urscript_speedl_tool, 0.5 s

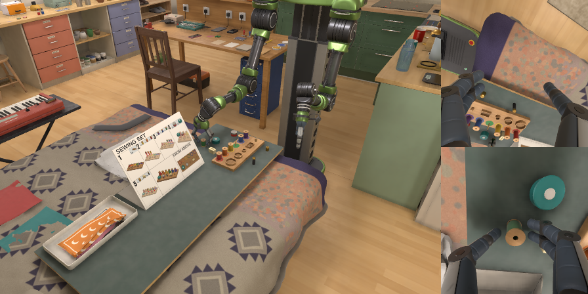R -107 1011 1545, 6 100 -2, 95 -6 -32, 43, tips 0 -31 145, 12 29 146, -12 29 146. L 372 865 1332, -1 100 -1, -25 -1 -97, 100, tips 0 59 146, 12 -58 146, -12 -58 146. Base. Camera 1042, -1 56 83, 100 1 0

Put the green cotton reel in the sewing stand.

speedl(in_tool([-0.005, -0.003, 0.000, 0.00, 0.00, 0.00]), a=5) # right
rq_move(240) # right
set_thumb([0.000, 0.044, -0.010]) # right
set_index([0.000, -0.035, -0.006]) # right
set_middle([0.000, -0.039, -0.006]) # right
speedl(in_tool([0.000, 0.000, 0.000, 0.00, 0.00, 0.00]), a=5) # left
rq_move(53) # left
set_thumb([0.000, 0.000, 0.000]) # left
set_index([0.000, 0.000, 0.000]) # left
set_middle([0.000, 0.000, 0.000]) # left
set_base([0.000, 0.000, 0.000])
